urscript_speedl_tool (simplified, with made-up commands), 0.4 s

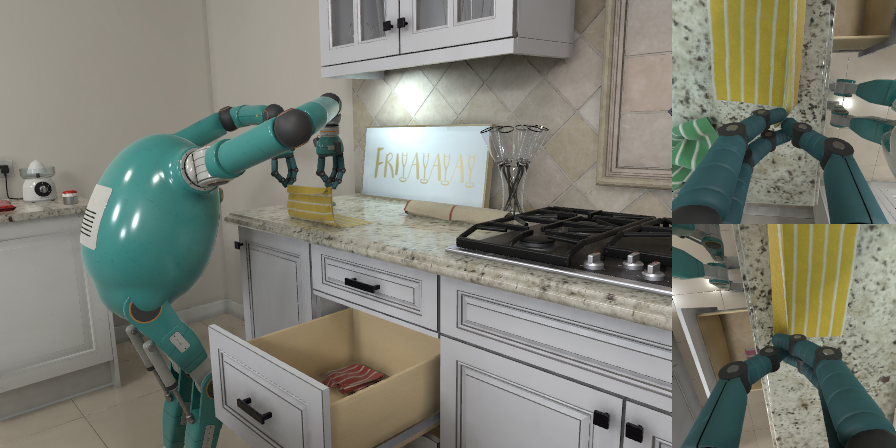R -24 188 1651, -2 99 14, 80 -7 60, 0, tips 0 -2 144, 12 -5 144, -12 5 147. L -177 205 1865, 13 99 -8, -80 6 -60, 0, tips 0 5 145, 12 -5 147, -12 3 143. Base. Camera 1242, -1 19 98, 100 3 0

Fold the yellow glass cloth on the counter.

right: speedl(in_tool([-0.005, 0.054, 0.024, 0.13, -0.01, 0.12]), a=5)
right: rq_move(255)
right: set_thumb([0.000, 0.000, 0.000])
right: set_index([0.000, 0.000, 0.000])
right: set_middle([0.000, 0.000, 0.000])
left: speedl(in_tool([0.002, -0.080, 0.011, -0.13, 0.01, 0.04]), a=5)
left: rq_move(254)
left: set_thumb([0.000, 0.000, 0.000])
left: set_index([0.000, 0.000, 0.000])
left: set_middle([0.000, 0.000, 0.000])
set_base([0.000, 0.000, 0.000])
